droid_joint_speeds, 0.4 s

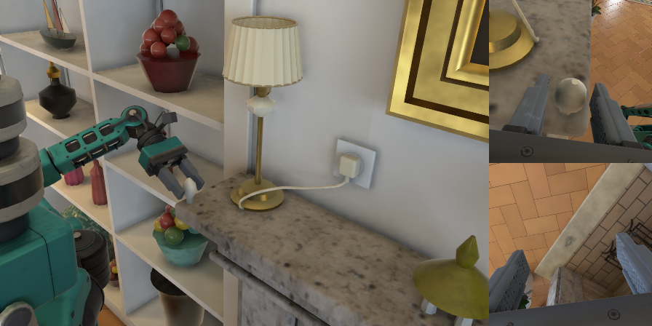R joints 119 42 -104 87 -69 97 -136, 483 -226 1116, 0 0 -100, 0 100 0, 94. L joints 88 136 -69 108 -26 84 -65, 212 467 1177, 63 -61 -48, -70 -71 0, 45. Torso joints 202. Camera 297 -349 1659, 4 89 -46, 100 -3 2

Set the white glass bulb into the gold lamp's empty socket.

[0.00, 0.00, 0.00, 0.00, 0.00, 0.00, 0.00, 0.00, 0.44, 0.10, -0.50, -0.03, 0.35, -0.11, -0.28, 0.52, 0.000]
